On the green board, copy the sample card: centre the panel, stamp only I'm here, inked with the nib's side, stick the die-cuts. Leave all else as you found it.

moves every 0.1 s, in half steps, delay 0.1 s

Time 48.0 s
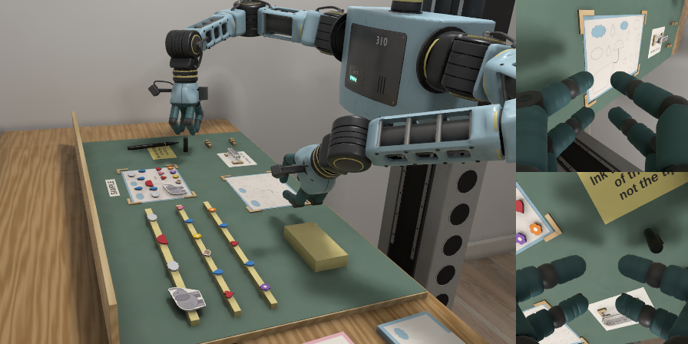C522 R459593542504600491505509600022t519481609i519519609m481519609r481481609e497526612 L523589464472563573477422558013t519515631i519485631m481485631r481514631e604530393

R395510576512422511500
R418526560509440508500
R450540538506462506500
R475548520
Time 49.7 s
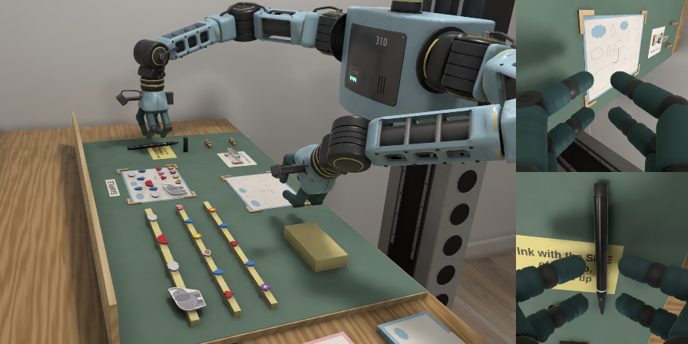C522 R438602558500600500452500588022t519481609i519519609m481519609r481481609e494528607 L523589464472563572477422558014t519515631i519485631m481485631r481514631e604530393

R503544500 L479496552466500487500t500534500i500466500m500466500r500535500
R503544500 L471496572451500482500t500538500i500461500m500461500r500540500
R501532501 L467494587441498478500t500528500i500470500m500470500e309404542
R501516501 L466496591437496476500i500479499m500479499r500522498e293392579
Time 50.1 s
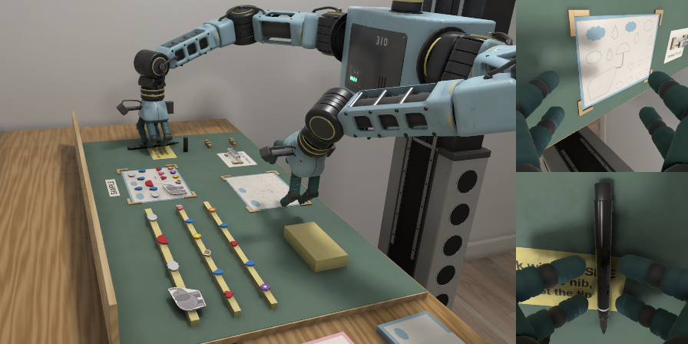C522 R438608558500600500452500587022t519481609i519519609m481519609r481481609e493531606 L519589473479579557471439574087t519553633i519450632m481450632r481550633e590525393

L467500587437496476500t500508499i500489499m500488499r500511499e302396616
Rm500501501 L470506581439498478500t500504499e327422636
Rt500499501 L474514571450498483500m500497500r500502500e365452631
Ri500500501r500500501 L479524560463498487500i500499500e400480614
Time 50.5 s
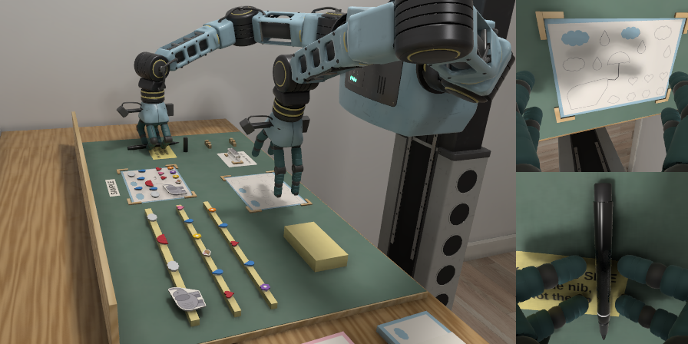C522 R438609558500600500452500588021t519481608i519519608m481518608r481481608e493531606 L514590487491597524464475590112t519565631i519435631m481434631r481566631e556508409

L486536547471498489500
Ri500501501 L488544539477498492500
L491546530480500492500
L494540521484500493500
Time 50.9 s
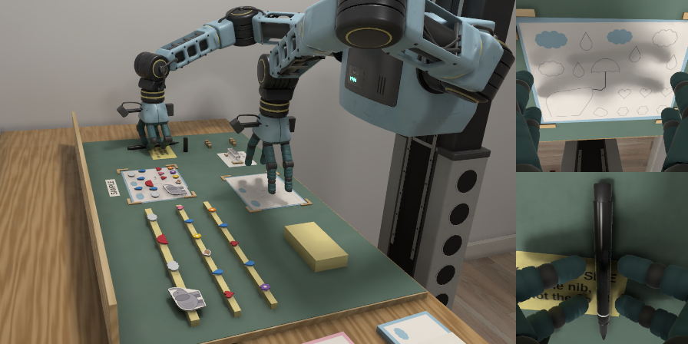C522 R438609558500600500452500588021t519481609i519519608m481518608r481481609e493531606 L511597495498600504461496592112t519566631i519434631m481434631r481566631e539507431

Ri500501502m500502502r500500502 L496526513
hold
Rt500499502
hold
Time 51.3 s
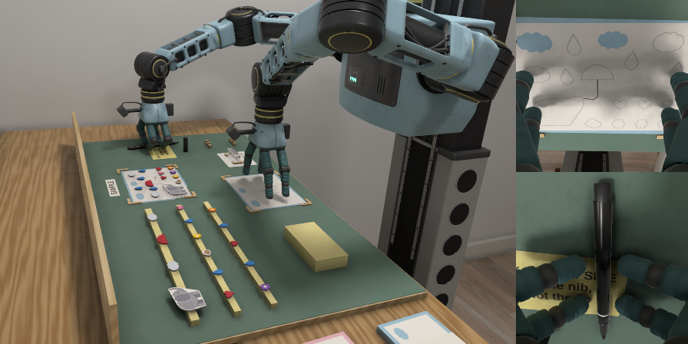C522 R438609558500600500452500588022t519481609i519519609m481519609r481481609e493531606 L510601497500600500461500592112t519566631i519434631m481434631r481566631e536509435

Rt500499501
Rr500499501
Ri500501501m500502502
hold
L500498497
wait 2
Ri500502501r500499501
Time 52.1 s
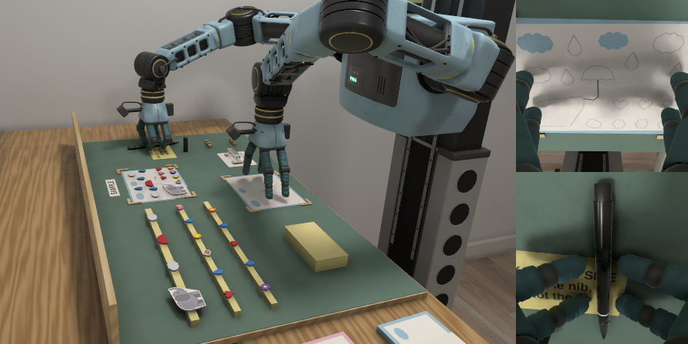C522 R438609558500600500452500588022t519481609i519519609m481519609r481481609e493531606 L510601497500600500461500592112t519566631i519434631m481434631r481566631e536509435

hold
Rm500503501
Rt500505500i500495500m500496500r500505500
Rm500495500
Rt500505500r500505500
Rt500505500i500495500m500495500r500505500
Rt500505500i500495500m500496500r500505500
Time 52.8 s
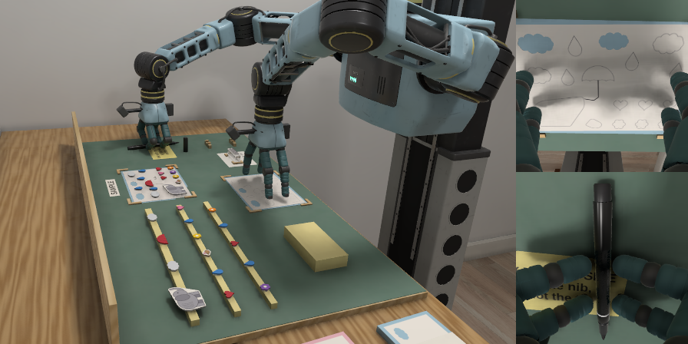C522 R438609558500600500452500587013t519486609i519515609m481515609r481485609e493531606 L510601497500600500461500592112t519566631i519434631m481434631r481566631e536509435

Rm500496501
Rt500499500i500500501m500500501r500500501
Rt500501499i500497498m500497498r500503498
Rt500504496i500493495m500494495r500506495
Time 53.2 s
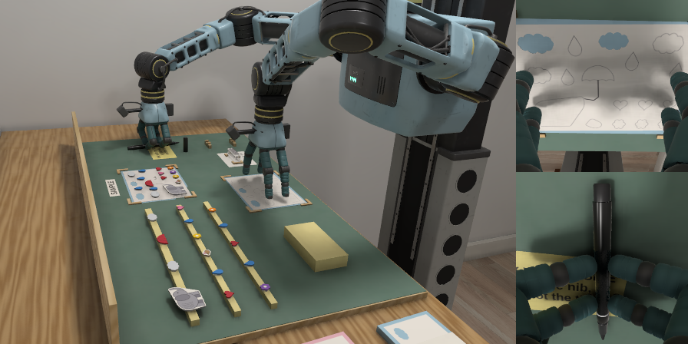C522 R438609558500600500452500587007t519488609i519512609m481512609r481489609e493531606 L510600497500600500461500592112t519566631i519434631m481434631r481566631e536509435

Rt500506496i500491494m500492494r500508494
R503492500i500492495
R503474500m500493496e500486503
R504448498r500507496e504480507 L503500500
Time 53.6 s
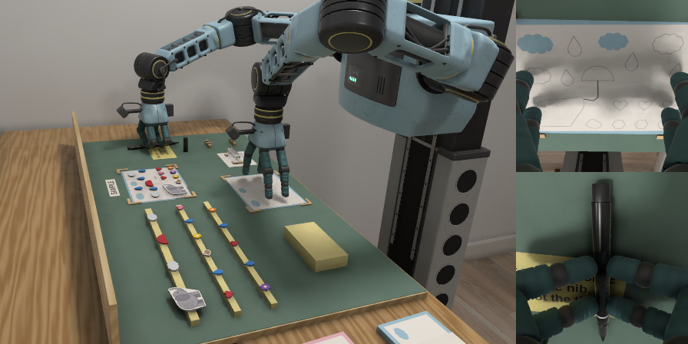C522 R438609558500600500452500588005t519490607i519511607m481511607r481490607e493531606 L510601497500600500461500592112t519566631i519434631m481434631r481566631e536509435

R510422495e504472507
R532418484497502506500
R564434467495506514500
R598458449491508524500
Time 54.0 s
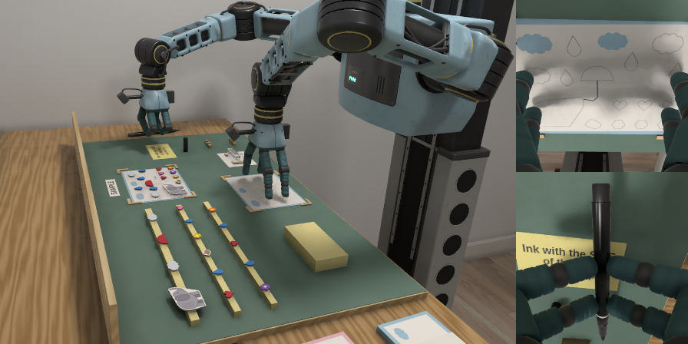C522 R439599557499600499452500588005t519490607i519511608m481511608r481490608e495527609 L510601497500600500461500592112t519566631i519434631m481434631r481566631e536508435

R617476437488510527500
R625486432485510527500
R628490431485512527500
R619496436485510524500
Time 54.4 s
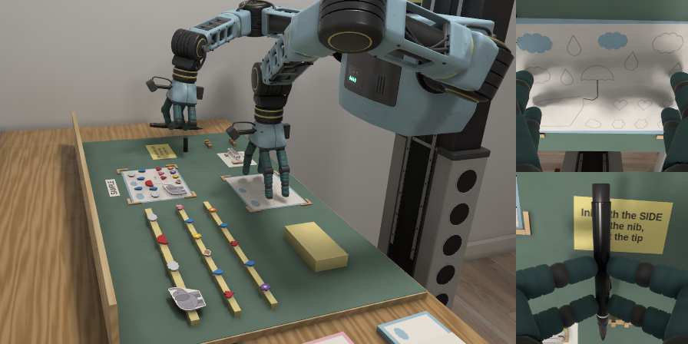C522 R456593548483598494457498590005t519490607i519511608m481511608r481490608e502526617 L510601497500600500461500592112t519566631i519434631m481434631r481566631e536509435

R600504446486508520500
R571518463490506513500
R540530478
R518530490497500503500
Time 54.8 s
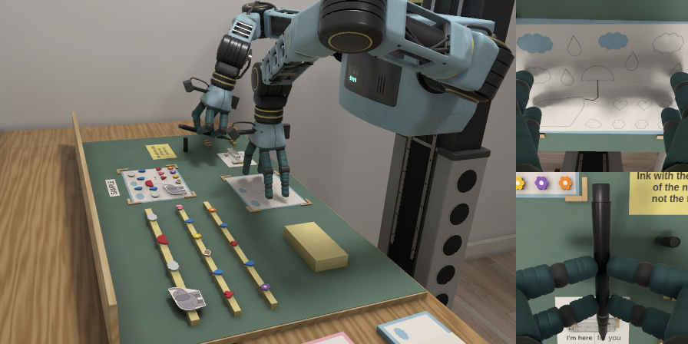C522 R473593538469594488462499592005t519490607i519511608m481511608r481490608e503528619 L510601497500600500461500592112t519566631i519434631m481434631r481566631e536509435

hold
hold
hold
hold
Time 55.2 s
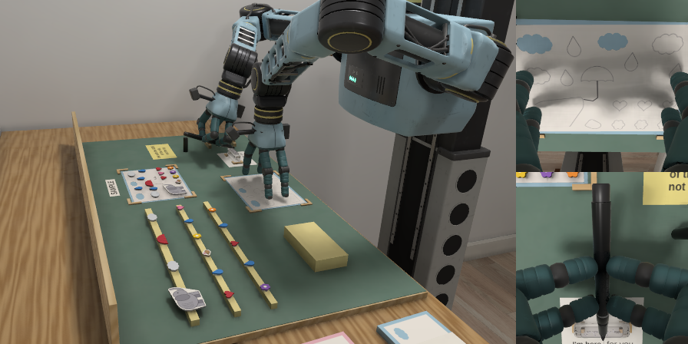C522 R475597537468594487462500593005t519490607i519511608m481511608r481490608e502529618 L510601497500600500461500592112t519566631i519434631m481434631r481566631e536509435

hold
L501508499
L501514499
L501518499
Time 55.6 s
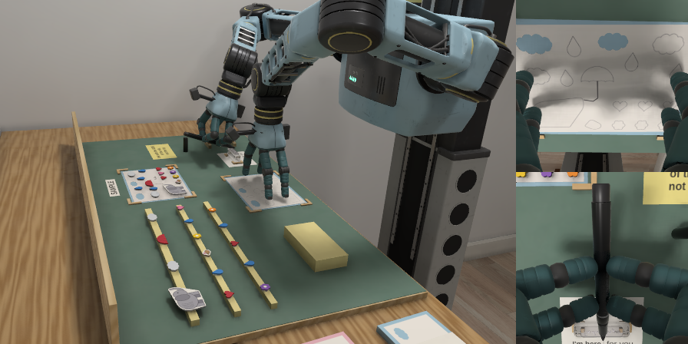C522 R475597537468594487462500592005t519490607i519511608m481511608r481490608e502529618 L510602497500600500461500592112t519566631i519434631m481434631r481566631e536509435

L503514500
L504510498
L504506498
hold
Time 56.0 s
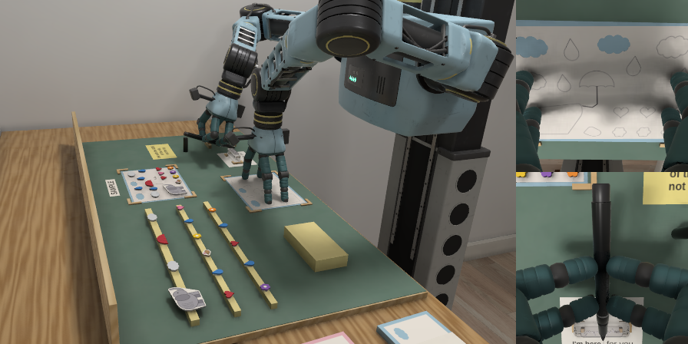C522 R475597537468594487462500592005t519490607i519511608m481511608r481490608e502529618 L510604497500600500462500592112t519566631i519434631m481433631r481566631e535510435

L503504500500502500500m500501500
hold
L504504501500504500500
hold
L504504501500504500500
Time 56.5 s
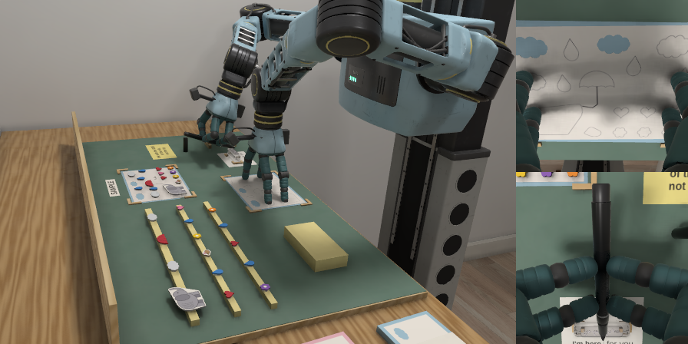C522 R475597537468594487462500592005t519490607i519511608m481511608r481490608e502529618 L510604497500600500462500593112t519566631i519434631m481433631r481566631e535510436

Li500501500
hold
hold
L504488498
L504470496501502501500i500502501m500502501
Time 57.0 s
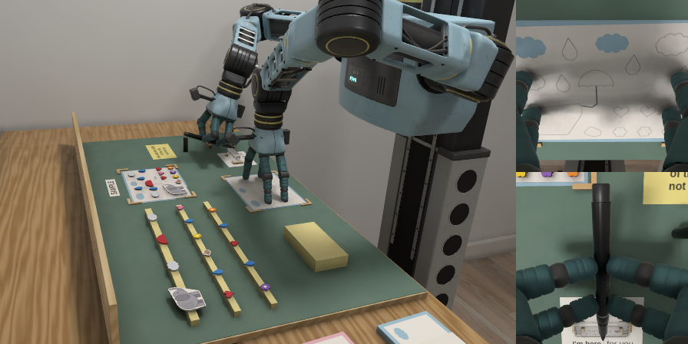C522 R475597537468594487462500592005t519490607i519511608m481511608r481490608e502529618 L510604497500600500463500593112t519566631i519433631m481433631r481567631e535510436

L502442480514500505500
L502424463526498511500i500500501m500501500
L502428458531496513500m500499500
L503446462527498512500i500499500
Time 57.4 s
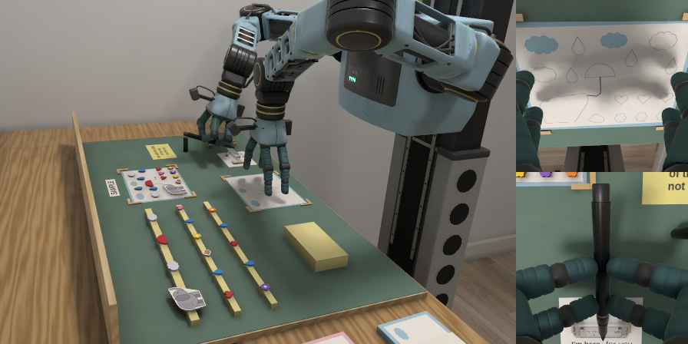C522 R475597537468594487462500592005t519490607i519511608m481511608r481490608e502529618 L510596495497600507463493593112t519566631i519435631m481435631r481566631e540507428

L502470477519498507500
L501486490
Rt500504498m500493495r500507495
R501500501
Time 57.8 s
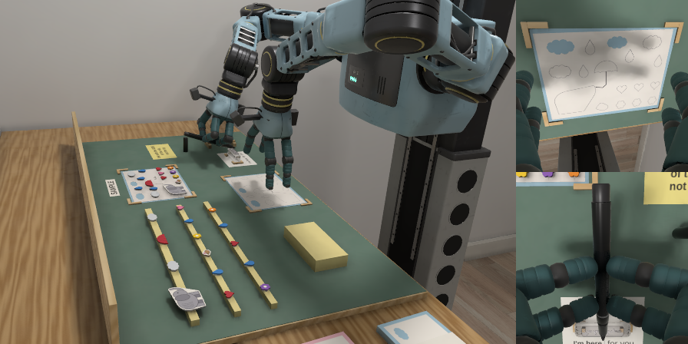C522 R475597537468594487462500592005t519490607i519511608m481511608r481490608e502529618 L510589490492598520463479590112t519566631i519434631m481434631r481566631e549506417

hold
hold
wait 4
R503502497e496496493 L504500498
R504506496e494496494
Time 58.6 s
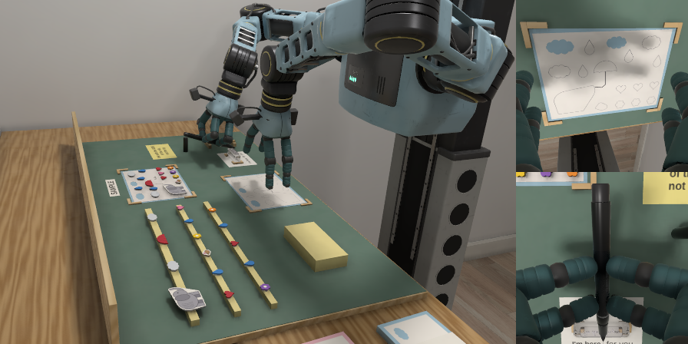C522 R475597537468594487462500592005t519489608i519511608m481511608r481490608e502529618 L510589490492598520463479590112t519566631i519434631m481434631r481566631e549506417

R503508497e494498492
R504508498e497500497
R503506500
R503502500
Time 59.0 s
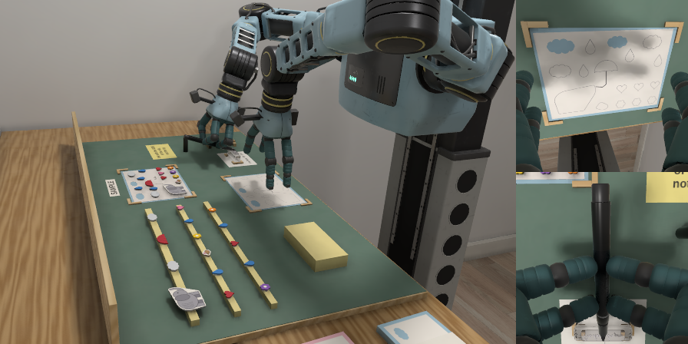C522 R476599537468594487462500592005t519489608i519511608m481511607r481490608e502529618 L510589490492598520463479590112t519566631i519434631m481434631r481566631e549506417

hold
hold
R503498497
R504498496
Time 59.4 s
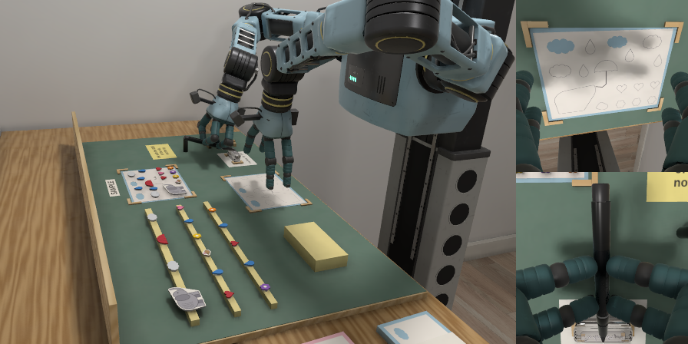C522 R476599537468594487462500592005t519489608i519511608m481511607r481490607e502529617 L510589490492598520463479590112t519566631i519434631m481434631r481566631e549506417

R504498493
R507498490
R507498487
R507498487
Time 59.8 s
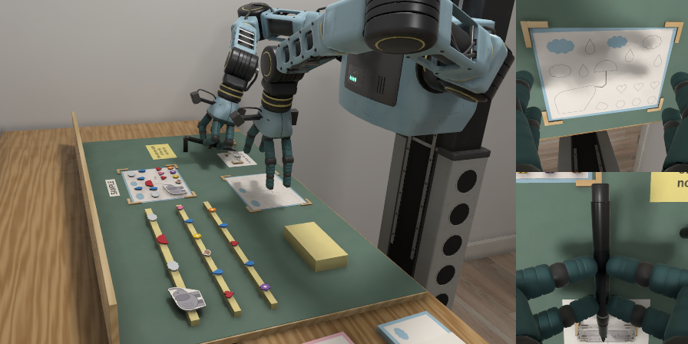C522 R476599535468594487462500592005t519489608i519511608m481511607r481490607e500529616 L510589490492598520463479590112t519566631i519434631m481434631r481566631e549506417

R507498487
R507498490
R508498488
R507500490
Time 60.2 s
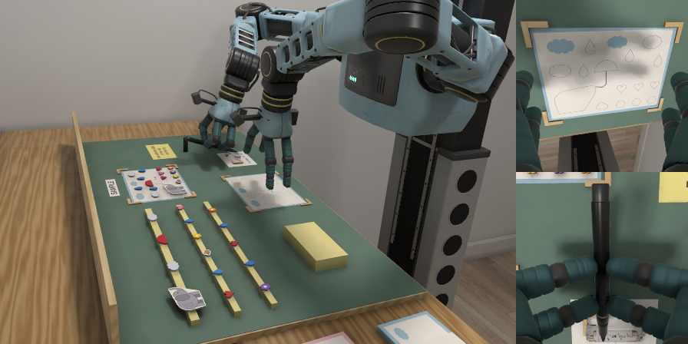C522 R477599533468594487462500592005t519489608i519511608m481511607r481490607e499529615 L510589490492598520463479590112t519566631i519434631m481434631r481566631e549506417

R507500487
R505498489
R505494491
R501492499
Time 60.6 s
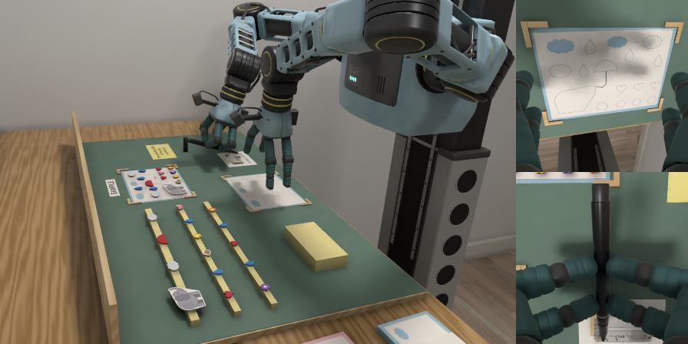C522 R478599531468594487462500592005t519489608i519511608m481511607r481490607e498529613 L510589490492598520463479590112t519566631i519434631m481434631r481566631e549506417

R496490510
R488492522
R488496527
R491500524
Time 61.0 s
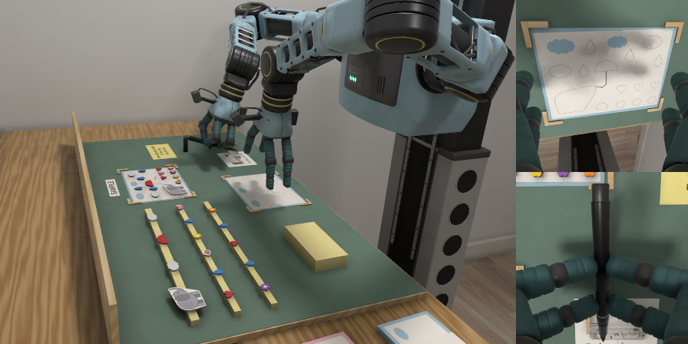C522 R476598533468594487462500592005t519489608i519511608m481511607r481490607e499528614 L510589490492598520463479590112t519566631i519434631m481434631r481566631e549506417

R496504516
R499506507
L501500499
R501504499
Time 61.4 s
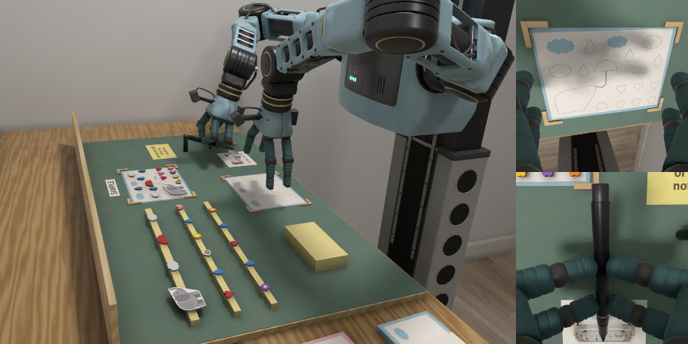C522 R475598536468594487462500592005t519489608i519511608m481511607r481490607e501529617 L510589490492598520463479590112t519566631i519434631m481434631r481566631e549506417

R503502497
R504500496
R506500494
R507498490
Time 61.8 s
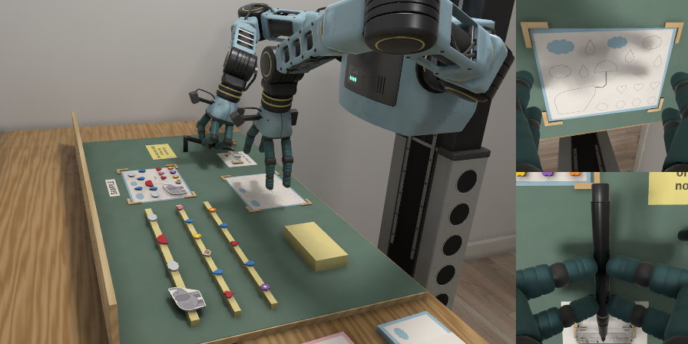C522 R475599536468594487462500592005t519489608i519511608m481511607r481490607e501529617 L510589490492598520463479590112t519566631i519434631m481434631r481566631e549506417

R505498489
R507498487
R505500489
R507500490
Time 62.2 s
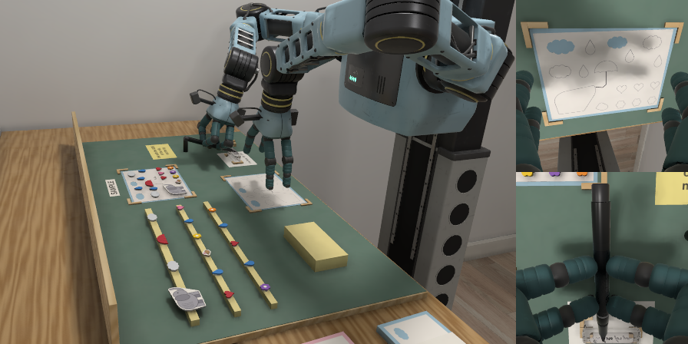C522 R476599534468594487462500592005t519489608i519511608m481511607r481490607e500529615 L510589490492598520463479590112t519566631i519434631m481434631r481566631e549506417

R507498490
R507498490
R507498487
R505498489
